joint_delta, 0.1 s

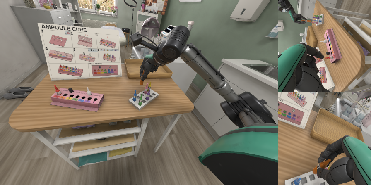R joints 58 67 -22 131 53 -98 70, 508 -278 967, 15 12 -98, 90 -43 9, 8, tips 16 35 124, 24 58 125, 6 58 126, -10 41 57, -22 41 51. L joints 123 80 -93 95 136 -73 -108, 539 314 1008, 59 -20 -78, 32 95 -1, 61, tips 15 5 124, 15 -99 126, 6 -44 74, -10 -40 66, -21 -39 60. Torso joints 152. Base. Head -30 28. Camera 188 -45 1199, 63 -44 -65, -48 -87 12

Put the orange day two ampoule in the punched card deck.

R584379411465437447487492t501511497i499495498m500495497r499501499l500501499 L500500500499501500499501t500501500i500500500m500500499r500500500l500500500 B500500500
